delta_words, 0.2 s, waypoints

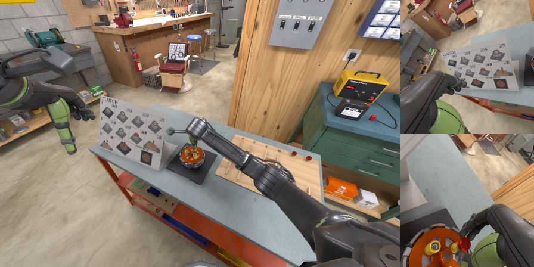R -28 542 512, 0 100 1, -3 -1 100, 22, tips 16 29 124, 24 64 126, 7 68 125, -10 43 56, -22 42 51. L -277 231 264, 1 100 0, 22 0 -97, 96, tips 15 12 123, 21 -106 124, 4 -106 125, -13 -107 122, -28 -104 102. Base. Camera 657, 0 67 74, 100 0 0

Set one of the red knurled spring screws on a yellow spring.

R right 1 ccw 26 close 1t500500500i500499500m500498500r500500500l500500500 L right 0 B500500500
